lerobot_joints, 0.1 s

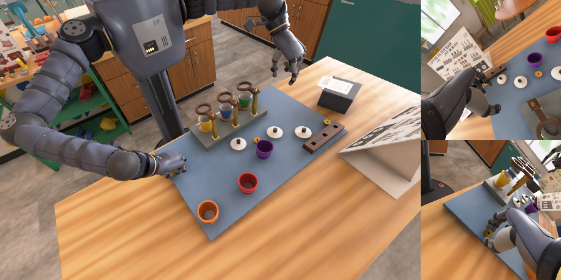R joints 66 53 -76 90 111 -71 -72, 495 -215 30, 0 0 -100, -17 98 0, 20, tips 15 30 124, 24 65 125, 6 64 125, -10 40 65, -21 39 59. L joints 86 60 -76 117 62 -80 57, 540 240 194, 0 0 -100, -100 0 0, 32, tips 15 -14 125, 16 -79 125, 7 -43 74, -10 -40 66, -22 -39 60. Torso joints 700. Base. Camera 860 -269 589, -54 32 -78, 61 78 -10
{"right_j1.pos": 66.4, "right_j2.pos": 53.4, "right_j3.pos": -76.3, "right_j4.pos": 90.0, "right_j5.pos": 111.2, "right_j6.pos": -70.6, "right_j7.pos": -72.2, "right_grip.pos": 21, "right_thumb_x.pos": 15.2, "right_thumb_y.pos": 29.7, "right_thumb_z.pos": 124.0, "right_index_x.pos": 23.9, "right_index_y.pos": 64.9, "right_index_z.pos": 124.9, "right_middle_x.pos": 6.3, "right_middle_y.pos": 64.3, "right_middle_z.pos": 125.0, "right_ring_x.pos": -9.6, "right_ring_y.pos": 40.2, "right_ring_z.pos": 65.0, "right_little_x.pos": -21.4, "right_little_y.pos": 39.2, "right_little_z.pos": 58.7, "left_j1.pos": 86.2, "left_j2.pos": 59.5, "left_j3.pos": -76.1, "left_j4.pos": 116.7, "left_j5.pos": 62.1, "left_j6.pos": -80.0, "left_j7.pos": 57.0, "left_grip.pos": 34, "left_thumb_x.pos": 15.2, "left_thumb_y.pos": -13.7, "left_thumb_z.pos": 124.6, "left_index_x.pos": 15.6, "left_index_y.pos": -78.8, "left_index_z.pos": 125.4, "left_middle_x.pos": 6.6, "left_middle_y.pos": -43.4, "left_middle_z.pos": 73.7, "left_ring_x.pos": -10.1, "left_ring_y.pos": -40.2, "left_ring_z.pos": 65.8, "left_little_x.pos": -21.7, "left_little_y.pos": -39.0, "left_little_z.pos": 59.9, "t1.pos": 699.6, "forward.pos": 0.0, "left.pos": 0.0, "turn_left.pos": 0.0}

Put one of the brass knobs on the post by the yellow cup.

{"right_j1.pos": 66.3, "right_j2.pos": 53.4, "right_j3.pos": -76.2, "right_j4.pos": 90.0, "right_j5.pos": 111.2, "right_j6.pos": -70.5, "right_j7.pos": -72.3, "right_grip.pos": 4, "right_thumb_x.pos": 16.9, "right_thumb_y.pos": 42.4, "right_thumb_z.pos": 120.7, "right_index_x.pos": 23.0, "right_index_y.pos": 58.9, "right_index_z.pos": 123.6, "right_middle_x.pos": 6.3, "right_middle_y.pos": 58.3, "right_middle_z.pos": 123.0, "right_ring_x.pos": -9.6, "right_ring_y.pos": 40.2, "right_ring_z.pos": 62.0, "right_little_x.pos": -20.3, "right_little_y.pos": 39.2, "right_little_z.pos": 56.5, "left_j1.pos": 86.1, "left_j2.pos": 59.5, "left_j3.pos": -76.1, "left_j4.pos": 116.7, "left_j5.pos": 62.1, "left_j6.pos": -80.0, "left_j7.pos": 57.0, "left_grip.pos": 34, "left_thumb_x.pos": 15.2, "left_thumb_y.pos": -13.1, "left_thumb_z.pos": 124.6, "left_index_x.pos": 15.5, "left_index_y.pos": -78.6, "left_index_z.pos": 125.4, "left_middle_x.pos": 6.6, "left_middle_y.pos": -43.4, "left_middle_z.pos": 73.8, "left_ring_x.pos": -10.2, "left_ring_y.pos": -40.2, "left_ring_z.pos": 65.6, "left_little_x.pos": -21.3, "left_little_y.pos": -39.1, "left_little_z.pos": 59.3, "t1.pos": 699.6, "forward.pos": 0.2, "left.pos": 0.0, "turn_left.pos": 0.0}
